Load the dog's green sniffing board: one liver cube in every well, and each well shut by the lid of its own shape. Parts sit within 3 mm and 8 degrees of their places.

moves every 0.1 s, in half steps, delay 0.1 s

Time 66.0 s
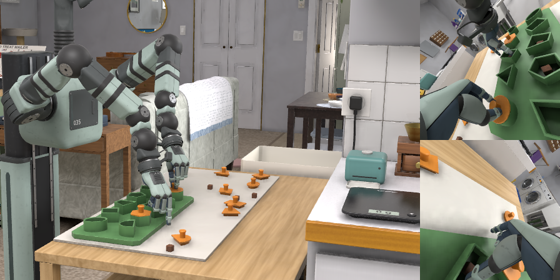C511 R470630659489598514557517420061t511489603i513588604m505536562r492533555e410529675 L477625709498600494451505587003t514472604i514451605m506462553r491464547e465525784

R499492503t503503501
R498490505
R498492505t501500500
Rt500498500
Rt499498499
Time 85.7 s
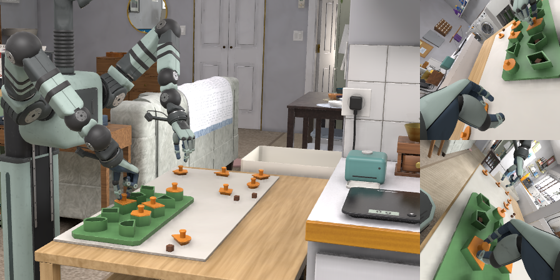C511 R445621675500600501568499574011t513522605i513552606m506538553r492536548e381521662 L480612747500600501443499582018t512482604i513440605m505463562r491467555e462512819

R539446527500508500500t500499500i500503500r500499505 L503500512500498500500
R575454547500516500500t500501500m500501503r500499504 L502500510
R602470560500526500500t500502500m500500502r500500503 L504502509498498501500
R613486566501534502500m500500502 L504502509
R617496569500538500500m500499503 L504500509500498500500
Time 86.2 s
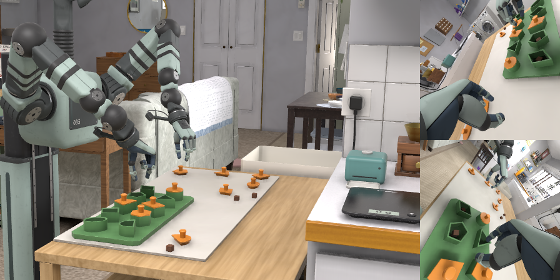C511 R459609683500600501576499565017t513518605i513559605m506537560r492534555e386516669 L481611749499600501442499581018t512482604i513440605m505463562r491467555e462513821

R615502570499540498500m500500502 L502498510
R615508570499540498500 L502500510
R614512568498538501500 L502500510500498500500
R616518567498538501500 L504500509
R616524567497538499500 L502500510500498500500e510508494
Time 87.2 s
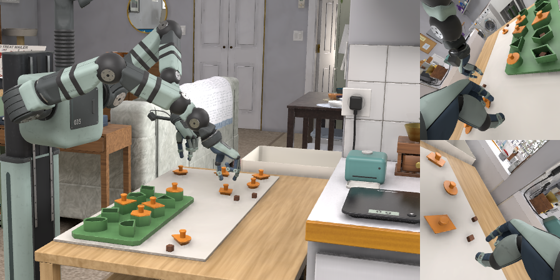C511 R519620718499600501600501500016t513519605i513559605m506537562r492534555e430539708 L483611752500600501439500579018t512482604i513440605m505463562r491467555e462513825

R513544510499522498500 L501500508
R500524500499512498500
R496510500
hold
hold
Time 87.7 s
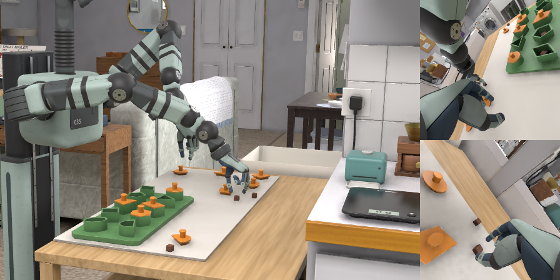C511 R524629722500600501599500483016t513519605i513559605m506537562r492534555e435551716 L483611753500600501439499579018t512482604i513440605m505463562r491467555e462513826

R496508502t500503500i500498500
R496518502498502501500t500506500i500495500
R496520502
R496518502t500505500i500495500
R496510502t500505500i500495500 L500500504
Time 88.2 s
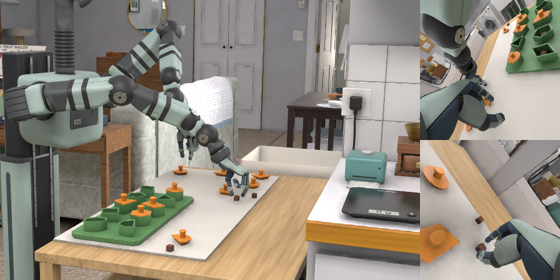C511 R524632722499600500598501482010t513524605i513556605m506537562r492534555e435554717 L483611753500600501439499579018t512482604i513440605m505463562r491467555e462513826

Rt500505500i500495500
Rt500505500i501495500
R496496502t500503499i500496499
R493484499t500507497i501492497m500500498r500500499
R484468493t501511496i502489496m500500497r500500497
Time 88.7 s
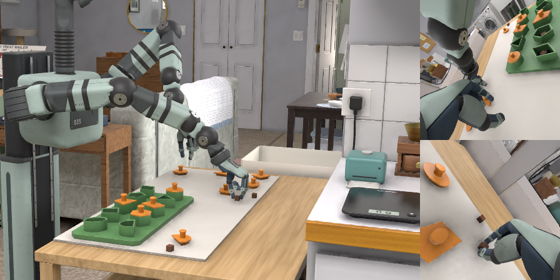C511 R524633721499600500598501482005t513527605i513552606m506537562r492534555e435554717 L483611754500600501439499579018t512482604i513440605m505463562r491467555e462513826

R464450476500496500500t501512496
R442442459500492500500t502512496i502489496m500500497
R418442441502490499500m500500497r500500498e454412413
R402450430500486500500r500500498e438420400
R394456425500484500500m500500497r500500498
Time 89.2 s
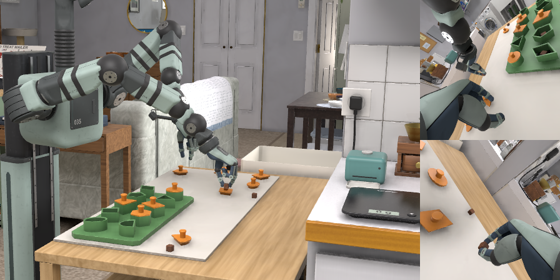C511 R513621712500600499599500487003t513528604i514550605m506537558r492534552e428535704 L483611753500600501439499579018t512482604i513440605m505463562r491467555e462513826

R392464425501484502500
R391472424501484502500m500500498r500500498
R390478422501484502500m500500498
R389482418501486502500
R390486420501486502500m500500498r500501498
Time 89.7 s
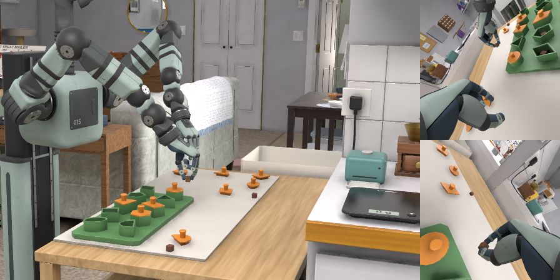C511 R485612691501600499600499502003t513528604i514550605m506537555r492534549e405518681 L483611754500600501439499579018t512482604i513440605m505463562r491467555e462514826

R390492420501484502500
R390498422498484501500e397514432
R390508420498484501500e397524438
R393518423501484502500m500501499r500501499
R404530433501484502500
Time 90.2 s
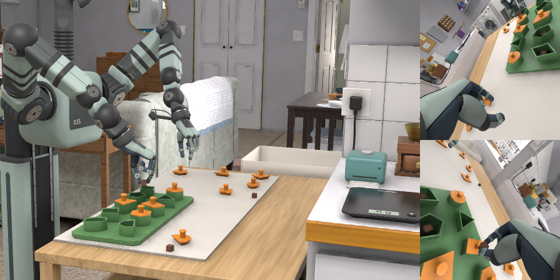C511 R455610668501600499599500516003t513528604i513550605m506537553r492535547e375516665 L483611753500600501439499579018t512482604i513440605m505463562r491467555e462514826

R420542446498484501500
R450550467498488501500
R476550484499492503500
R491540495
R498526501500498500500
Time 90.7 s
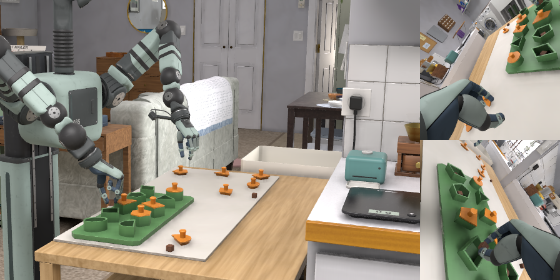C511 R438621655500600499596500527003t513529604i513550605m506538552r492536547e363524657 L483611753500600501439499579018t512482604i513440605m505463562r491467555e462514827

R498514505
hold
hold
R499498503
hold
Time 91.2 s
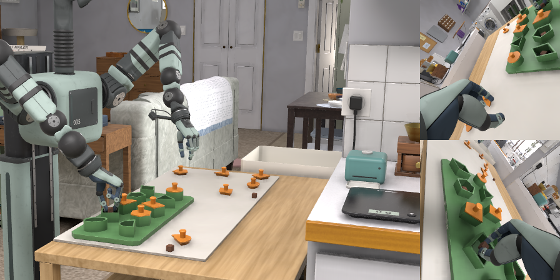C511 R438625655500600500596500528003t513529604i513550605m506538552r492536547e365526656 L483611753500600501439499579018t512482604i513440605m505463562r491467555e462514826

hold
R498500505488510496500t501506499i500495499 L517502495500506500500
R497500508479518491500t501500500i500499500 L536504487500512500500
R497498508484514493500t500499500i500501500 L546506486498520501500
L546508486497526499500
R499500503t500499500i500501500 L544510486499530498500
